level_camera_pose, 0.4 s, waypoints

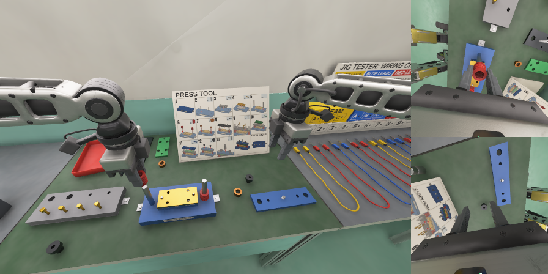R 233 319 332, 0 100 0, 12 0 -99, 46. L -173 308 223, 0 100 0, -12 0 99, 29. Base. Camera 476, 0 62 78, 100 0 0
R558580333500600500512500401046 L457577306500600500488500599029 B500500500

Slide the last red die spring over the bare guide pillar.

L457591306500600500488500599000
